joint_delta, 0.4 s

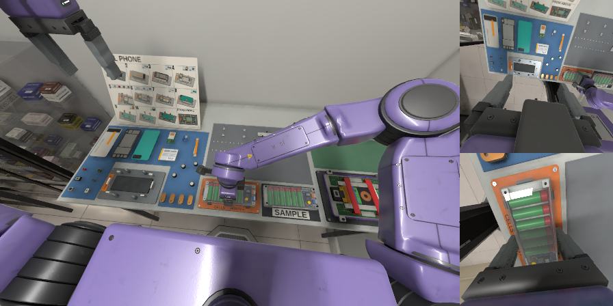R joints 113 9 66 122 80 73 -6, 291 31 839, 0 0 -100, 100 2 0, 75. L joints 170 55 41 94 6 -143 84, 406 346 1198, 0 0 -100, 0 -100 0, 94. Torso joints 681. Base. Head 7 58. Camera 118 9 1382, 53 7 -85, 12 -99 0

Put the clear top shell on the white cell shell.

R496498498497499498500513 L499499500499500500500500 B500500500
